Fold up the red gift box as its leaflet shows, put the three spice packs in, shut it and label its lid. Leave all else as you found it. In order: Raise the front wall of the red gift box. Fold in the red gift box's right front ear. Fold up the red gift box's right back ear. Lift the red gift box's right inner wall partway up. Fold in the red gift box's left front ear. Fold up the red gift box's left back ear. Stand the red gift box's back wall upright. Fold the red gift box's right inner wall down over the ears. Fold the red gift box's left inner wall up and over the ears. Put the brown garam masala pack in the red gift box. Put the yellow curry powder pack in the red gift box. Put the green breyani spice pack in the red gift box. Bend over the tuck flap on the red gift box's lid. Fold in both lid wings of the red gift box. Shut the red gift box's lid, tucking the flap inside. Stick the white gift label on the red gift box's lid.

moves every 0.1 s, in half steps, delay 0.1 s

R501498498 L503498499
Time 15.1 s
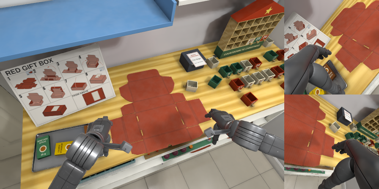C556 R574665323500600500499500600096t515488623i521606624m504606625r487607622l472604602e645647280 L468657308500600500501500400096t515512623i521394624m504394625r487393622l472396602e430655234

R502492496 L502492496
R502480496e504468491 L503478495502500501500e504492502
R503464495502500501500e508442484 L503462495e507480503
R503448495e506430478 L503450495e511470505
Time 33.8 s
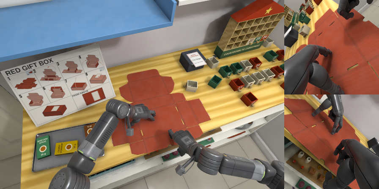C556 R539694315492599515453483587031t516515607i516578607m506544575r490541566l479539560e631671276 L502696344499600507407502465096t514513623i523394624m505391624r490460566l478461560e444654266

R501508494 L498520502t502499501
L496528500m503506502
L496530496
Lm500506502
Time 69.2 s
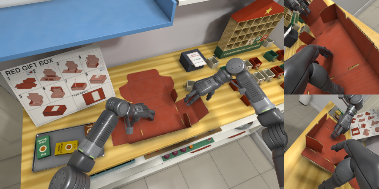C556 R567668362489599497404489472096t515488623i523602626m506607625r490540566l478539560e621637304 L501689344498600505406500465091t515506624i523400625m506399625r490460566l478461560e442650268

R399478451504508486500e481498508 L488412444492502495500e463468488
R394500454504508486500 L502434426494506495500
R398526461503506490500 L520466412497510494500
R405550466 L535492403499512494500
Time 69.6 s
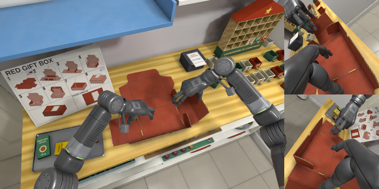C556 R547665353499600500403499477096t515488623i523602626m506607625r490540566l478539560e616638305 L500672332501600502405502467090t515506624i523400625m506400625r490460566l478461560e434646263

R428576474 L541506400501512494500
R454594483500500500500 L540504406501512492500
R479606492 L527502441
R492604495e492540485 L513500477
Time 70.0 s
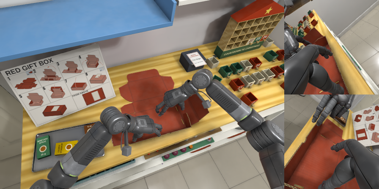C556 R533682349501600500402501478096t515488623i523602626m506607625r490540566l478539560e610647304 L508673312506600502403507475090t515506624i523400625m506400625r490460566l478461560e429651256

R500578498 L502500498500500500500
R502542500
R500520500
R500520496
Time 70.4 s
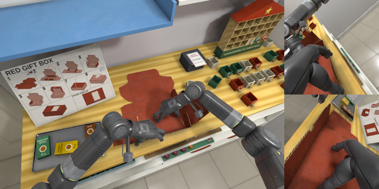C556 R533695349500600500402500478096t515488623i523602626m507606625r490540566l478539560e609651302 L508673311507600502403507476090t515506624i523400625m506400625r490460566l478461560e429652256

R500528496
R502536498i500505498m500501501
R502536498i501506498m500501502
hold
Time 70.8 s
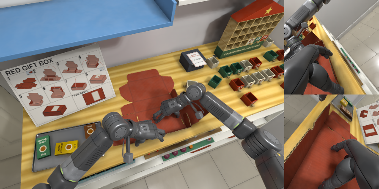C556 R533696349497600501402497478096t515487622i523602626m507605624r490540566l478539560e609652302 L509673311507600502403507476090t515506624i523400625m506400625r490460566l478461560e430652256

Rt499502501i500507498m499502503
R504536496i500503499
R504536496i500499500
Rt499503501i500498501
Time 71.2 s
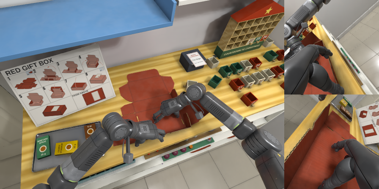C556 R533696349496600501402496478096t515487623i524608623m507605625r490540566l478539560e609652302 L509673311507600502403507476090t515506624i523400625m506400625r490460566l478461560e430652256

Rm498503502
Rm498504502 L497500506
L497502508
Rt499503501
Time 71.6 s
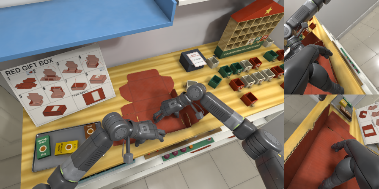C556 R533696349496600501402496478096t515487623i524606624m507605625r490540566l478539560e609652302 L509673311506600502403507476090t515506624i523400625m506400625r490460566l478461560e430652256

Rm498505502
Rt499503501
Rm498505501
Rm498505501 L498506504
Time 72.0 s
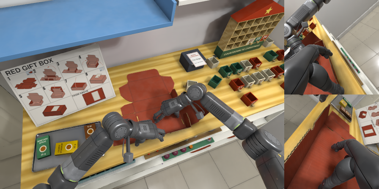C556 R533695349495600501403496478096t515488623i524606624m507605626r490540566l478539560e610652301 L509673311506600502403507476090t515506624i523400625m506400625r490460566l478461560e430652256

L495528506
Rm497506500 L495550506
L495562506
L495558511
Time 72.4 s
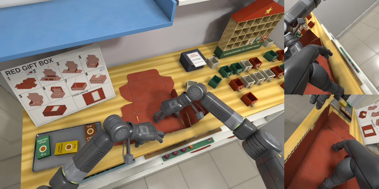C556 R533696349496600501403496478096t515488623i524606624m507606626r490540566l478539560e610652301 L508681311506600502403507476090t515506624i523400625m506400625r490460566l478461560e430655254

L488536533
L485514549500504500500
Rm498506500 L483502544500518500500
L489502531500530500500
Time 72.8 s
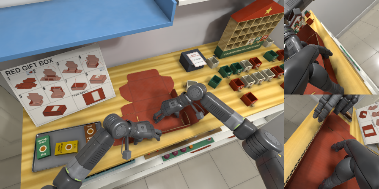C556 R533696349496600501403496478096t515488623i524606624m506606625r490540566l478539560e609652302 L506686318507600502402507481090t515506624i523400625m507400625r490460566l478461560e433656257

L494500521500530500500
Rt500503501m498506501 L496500516500526500500
Rm498507501 L498500514500522500500t499500500
L500502516500522500500
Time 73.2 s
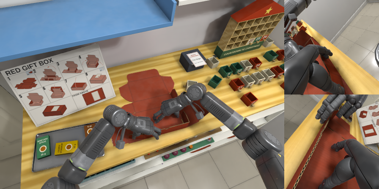C556 R533696349496600501403496478096t515488623i524606624m506606625r490540566l478539560e609652302 L505686321507600501400507500091t516506624i523400625m506400625r490460566l478461560e437654262

L508502521498530500500
L514500524498534500500t498499500
L523500525500532500500
L532502524500524500500
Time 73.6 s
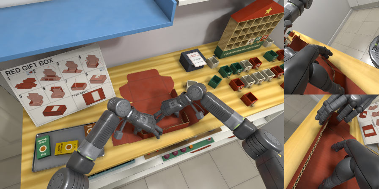C556 R533696349496600501403496478096t515488623i524606624m507606625r490540566l478539560e609652302 L508686325507600499403507522092t516507624i523400625m506400625r490460566l478461560e446651269

L540502520t498498500
Rm497508500 L544502517500498500500
L549500511500484500500t497498500e517500508
Rt500502500 L548500505500472500500e502506498
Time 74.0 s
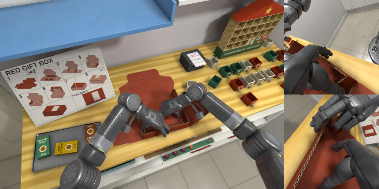C556 R533696349496600501403496478096t515488623i524606624m506606625r490540566l478539560e609652302 L518686328507600499403507522091t515506624i523400625m506400625r490460566l478461560e453650273

L540500500500464500500
L530500497500462498500
Rt500502501 L519502496500468498500t500498501
L510502497500478500500t501498501
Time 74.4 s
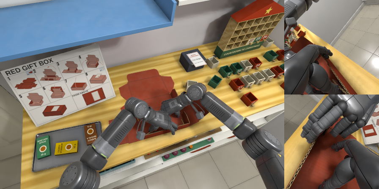C556 R533696349496600501403497478096t515488623i524606624m506606625r490540566l478539560e609652302 L525686327507600501400507498090t512506624i523400625m507402625r490460566l478461560e451653271

L504502500498488500500t502498501
Rt500502500 L500502504498498498500t505496501
L491502507500510498500t507495502m497498500
L485502510500520500500t507495502m496498500
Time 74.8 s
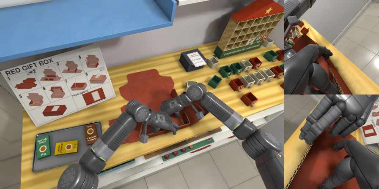C556 R533696349496600501403496478096t515487623i524606624m506606625r490540566l478539560e609652302 L525686327507600501400507497091t512506624i523400625m508401625r490460566l478461560e450653270

L481502512500524500500t506496501m496498500
L473500511498528500500
Rt500503500 L453500507498532500500m499502500
Rt501504500 L439500501500534500500t501501500
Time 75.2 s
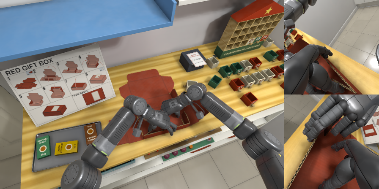C556 R533696349497600501403497478096t515488623i524606624m506607625r490540566l478539560e609652302 L520686328507600499402507518089t517502625i523400625m505398625r490460566l478461560e453650273

Rt501505501 L434502493t500502500m500504500
L441496490500502500500t498503499
Rm497506501 L459476491498494500500
L480452496m501504500
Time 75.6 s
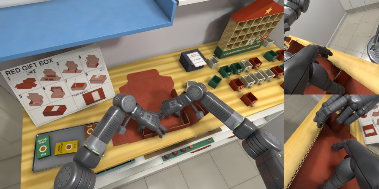C556 R533696349496600501403497478096t515488622i524606624m506607625r490540566l478539560e609652302 L509684325507600499403507525090t516505624i523400625m505399625r490460566l478461560e446650270

L492440499498496500500e485470506
L494444501500496500500
L496470502m500499500
hold
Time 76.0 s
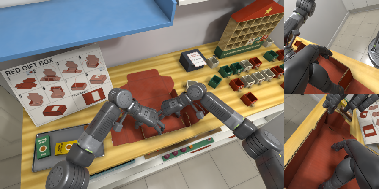C556 R533695349496600501403497478096t515488622i524606624m506607625r490540566l478539560e609652302 L508674325506600499403506523090t515506624i523400625m506402625r490460566l478461560e444645271

Rm497506500
L496502504
hold
Rt500505501
hold
Rm497505500 L496502504
Rm497505501
hold
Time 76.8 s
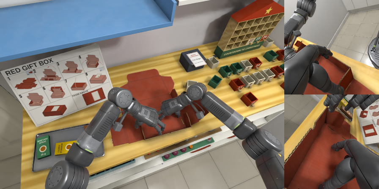C556 R533696349497600501403497478096t515488622i524606624m506607625r490540566l478539560e609652302 L508674325506600499403506523090t515506624i523400625m506401625r490460566l478461560e444645271

Rm497504501
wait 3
Rm497504501
hold
hold
Rm497503501
Lt499501500i498498500m500514499
Lt499504500i495496500m499537487
Lt500505499i493495499m500550464
Lt500505499m500536457
